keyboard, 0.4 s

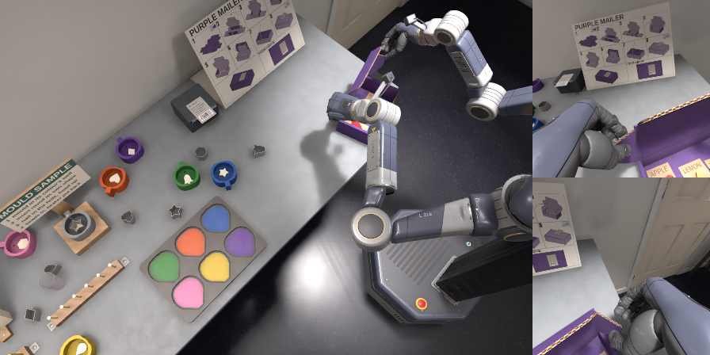R 392 988 876, -43 90 -12, -6 10 99, 22, tips 15 28 124, 21 65 125, 4 66 125, -12 66 122, -27 68 109. L 244 1022 683, 19 91 36, 88 0 -47, 0, tips 15 -41 125, 22 -54 125, 3 -53 124, -12 -52 121, -28 -51 110. Base. Camera 1183, 0 92 40, 100 -1 0

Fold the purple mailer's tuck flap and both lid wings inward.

R> a17 f28 w3 l1 x1
